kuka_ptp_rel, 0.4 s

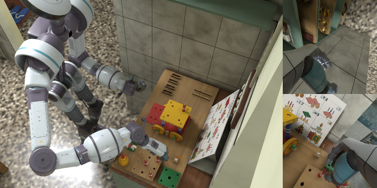R joints 72 64 -78 111 41 -62 65, 674 -330 972, 0 0 -100, 99 -14 0, 24, tips 22 36 153, 34 80 155, 9 80 154. L joints -4 2 -17 107 132 100 156, 332 275 711, -44 83 -34, -71 -9 70, 56, tips 22 -19 153, 30 -96 155, 6 -96 154. Torso joints 557. Base. Camera 834 -949 2585, -19 50 -84, 95 31 -3

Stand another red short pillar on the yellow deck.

R: PTP_REL {A1 -0.87, A2 -0.68, A3 -0.28, A4 -1.13, A5 -0.33, A6 0.50, A7 -0.14}
L: PTP_REL {A1 0.06, A2 -0.01, A3 0.02, A4 -0.07, A5 0.02, A6 0.00, A7 -0.02}
